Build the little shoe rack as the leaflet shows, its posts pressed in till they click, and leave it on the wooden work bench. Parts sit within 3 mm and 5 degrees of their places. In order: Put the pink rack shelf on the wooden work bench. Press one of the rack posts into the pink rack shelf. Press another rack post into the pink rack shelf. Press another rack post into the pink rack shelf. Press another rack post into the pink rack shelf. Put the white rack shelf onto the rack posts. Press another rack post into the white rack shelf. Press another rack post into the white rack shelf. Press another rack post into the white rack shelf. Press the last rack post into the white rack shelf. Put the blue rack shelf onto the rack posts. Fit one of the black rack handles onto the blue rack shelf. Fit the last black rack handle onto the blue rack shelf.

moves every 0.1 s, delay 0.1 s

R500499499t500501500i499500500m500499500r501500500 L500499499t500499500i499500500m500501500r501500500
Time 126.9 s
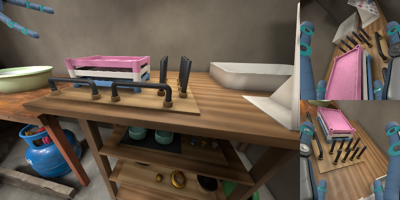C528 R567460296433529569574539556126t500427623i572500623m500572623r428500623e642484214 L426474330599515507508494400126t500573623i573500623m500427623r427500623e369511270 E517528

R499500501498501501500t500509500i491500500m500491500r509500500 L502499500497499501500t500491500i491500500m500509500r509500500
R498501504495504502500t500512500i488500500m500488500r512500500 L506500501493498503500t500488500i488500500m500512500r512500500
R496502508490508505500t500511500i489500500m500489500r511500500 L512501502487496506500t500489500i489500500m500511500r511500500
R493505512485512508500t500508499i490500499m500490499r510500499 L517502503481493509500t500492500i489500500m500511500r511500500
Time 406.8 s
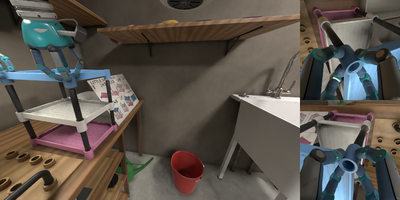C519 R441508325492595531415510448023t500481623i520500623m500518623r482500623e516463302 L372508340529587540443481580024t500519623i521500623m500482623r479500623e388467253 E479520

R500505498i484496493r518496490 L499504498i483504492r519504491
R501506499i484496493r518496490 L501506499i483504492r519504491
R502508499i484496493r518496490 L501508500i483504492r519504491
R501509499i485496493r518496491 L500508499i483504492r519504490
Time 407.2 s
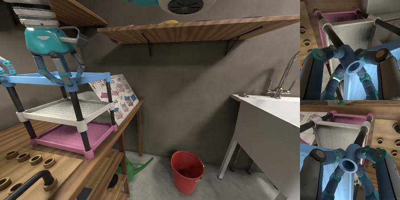C519 R441511325492595531415510448023t500481623i520500623m500518623r482500623e516465302 L372512340528587541443481580024t500519623i521500623m500482623r479500623e386469252 E479520

R501508499i484496493r518496491 L500508499i483504492r519504491
R501505499i484496493r518496490 L500505499i483504492r519504491
Ri485496493r518496490 Li484504493m500513495r519504491
Ri485496493r518496490 Li484504493r519504491
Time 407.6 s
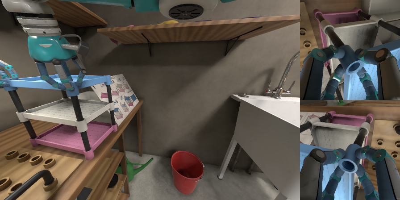C519 R441514325492595532415510448023t500481623i520500623m500518623r481500623e516466303 L371514340528587541443481580024t500519623i521500623m500482623r479500623e386470252 E479520

R500501499500499500500i485496493r518496490 Li484504493r519504491
Ri485496494r518496491 Li484504492r519504490
R501501499500500500500t500511495i486497495m500486493r516498492 L500501500499500500500t500489495i485503494m500512495r517503492
Rt500505498i494498498m500493497r508498497 L500500500t500495498i493502498m500505498r508502497
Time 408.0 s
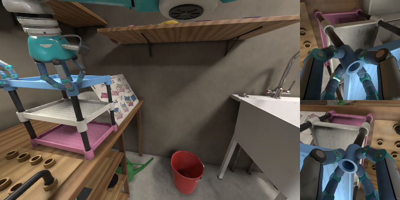C519 R441514325492595531416510447023t500481623i520500623m500518623r481500623e517466303 L371514340528587540443481580024t500519623i521500622m500482623r479500623e387470253 E479520

R501499500t500499500i501500500m500501500r499500500 L500499500500500500500t500501500i501500500m500499500r499500500
Rt500498500i502500500m500502500r498500500 L500498499t500502500i502500500m500498500r498500500
R500499499t500497500i503500500m500503500r497500500 Lt500503500i503500500m500497500r497500500
Rt500496500i504500500m500503500r497500500 Lt500504500i504500500m500496500r497500500
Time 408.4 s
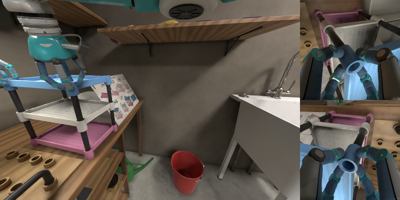C519 R441514325492595531416510447028t500478623i522500623m500520623r479500623e517466303 L371514340528587540443481580029t500522623i522500623m500480624r477500624e387470253 E479520

Rt500492500i508500500m500509500r492500500 Lt500509500i510500500m500488500r491500499
R500492499t500494500i506500500r493500500 L501491499i508500500
R501482499 L501482498t500506500
R503473499m500503500 L502476494t500503500r497500500
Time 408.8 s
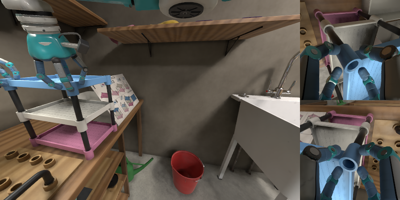C519 R441511325492595531416510447043t500472623i528500623m500528624r472500623e517465303 L371511340528587540443481580047t500530623i531500623m500469624r469500623e387468253 E479520

R505468498 L504476489
R510473498 L505483484501499500500
R516482499 L507492480502497501500
R516492500500496498500 L508503477503494502500
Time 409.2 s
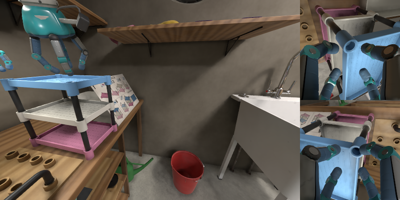C519 R445500325492595532416510447044t500471623i529500623m500529624r471500623e520459305 L373504334527587542442480579050t500532623i531500623m500468624r468500623e377464242 E479520

R512498499500490497500 L509509475504491503500
R508502499501484495500 L511515469506490503500
R508503499502479493500 L515521463506489504500
R510505499502476492500 L517525459506489504500
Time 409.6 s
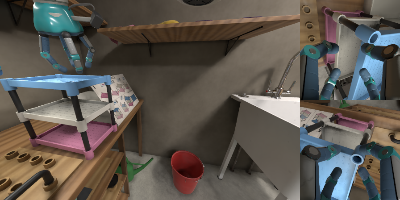C519 R449501325492595531430517430044t500471623i529500623m500529624r471500623e525459308 L377511322514584552432471567050t500532623i531500623m500468624r468500623e366463222 E479520

R513507499502475491500 L518526457506488504500
R516510500502474491500 L518527456506488503500
R518513500502473491500 L518527456506488503500
R519514500502474491500 L517527457505488504500
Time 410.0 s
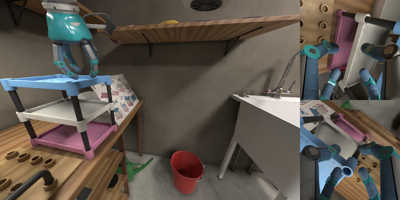C519 R456506325492595532464527410044t500471623i529500623m500529624r471500623e531461312 L383523304499580560423461551051t500532623i531500623m500468624r468500623e362462205 E479520

R519514500502474491500 L517527458506488504500
R519514499502473491500 L515524461506489504500
R519514499502473491500 L513520466505490503500e498511488
R519514500502474490500 L510515473504493502500
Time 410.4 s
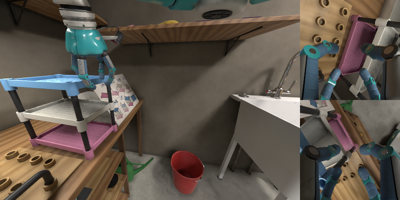C519 R464513325492594532506532406044t500471623i529500623m500529624r471500623e539463317 L390534287484574565419453534051t500532623i531500623m500468624r468500623e361467197 E479520

R519513500502474491500 L507510481
R515511499502479493500 L504506488500499500500
R508505499501490496500 L502502495
hold
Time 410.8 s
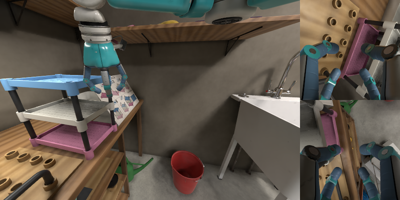C519 R470517325492594532535533412044t500471623i529500623m500529624r471500623e545464318 L391537282482573566418452531051t500532623i531500623m500468624r468500623e360469194 E479520

hold
hold
hold
R508504500501489496500
R516511500502478492500
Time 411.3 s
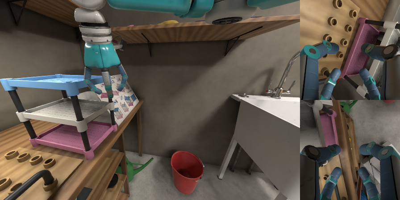C519 R470517325492594532537533413044t500471623i529500623m500529624r471500623e545464319 L391538282482573566418452531051t500532623i531500623m500468624r468500623e360469194 E479520

R520515500502473491500
R520514500502473491500
R519514499502474491500
R519514499502474490500
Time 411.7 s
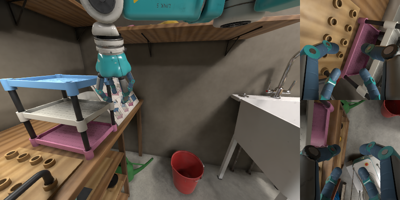C519 R478524325492594533571528436044t500471623i529500623m500529624r471500623e553466321 L391538282482573565418452531051t500532623i531500623m500468624r468500623e360469194 E479520

R519515500502473490500
R519514500502473491500
R519514499502474491500
R519514500502474490500
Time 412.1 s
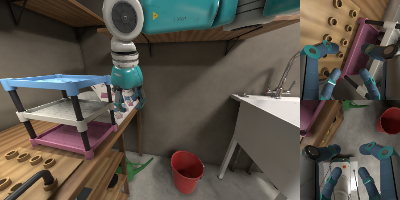C519 R486531325492594533593519470044t500471623i529500623m500529624r471500623e560467322 L391538282482573565418452531051t500532623i531500623m500468624r468500623e360469194 E479520

R519514500502474490500
R519514500502473490500
R520514500502473490500
R520514499502474490500
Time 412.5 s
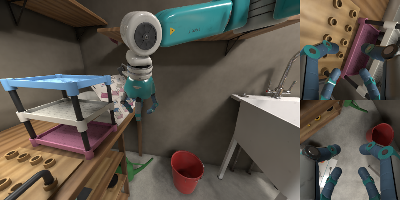C519 R495537325492594533599505509044t500471623i529500623m500529624r471500623e567467322 L391538282482573565418452531051t500532623i531500623m500468624r468500623e360469194 E479520

R519514499502474491500
R519514500502474491500
R519514500502474490500
R519514500502474490500
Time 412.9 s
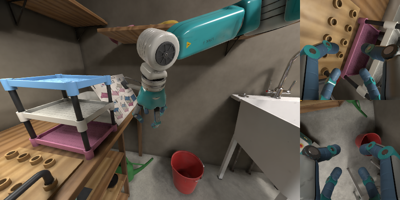C519 R503544325492594533588491546044t500471623i529500623m500529624r471500623e573468322 L391538282482573565418452531051t500532623i531500623m500468624r468500623e360469194 E479520

R518514500502474490500e509498499
R518513500502475491500e510497499
R518512500502479492500
R517512500501485494500
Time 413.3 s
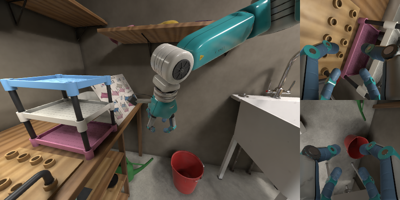C519 R511551325492594533563479575044t500471623i529500623m500529624r471500623e577468322 L391538282482573566418452531051t500532623i531500623m500468624r468500623e360469195 E479520

R515511499500492497500
R513509499
R508505499
hold
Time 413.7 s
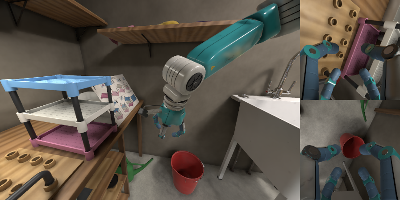C519 R517556324492594533554476581044t500471623i529500623m500529624r471500623e581470321 L391538282482573565418452531051t500532623i531500623m500468624r468500623e360469195 E479520

hold
hold
hold
hold
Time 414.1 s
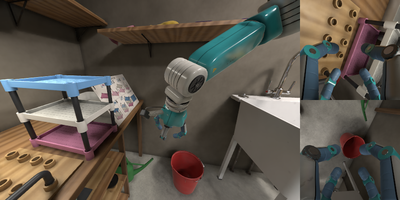C519 R517556324492594533554476581044t500471623i529500623m500529624r471500623e581470321 L391538282482573565418452531051t500532623i531500623m500468624r468500623e360469195 E479520

R500498500
hold
R500499500
R500499500
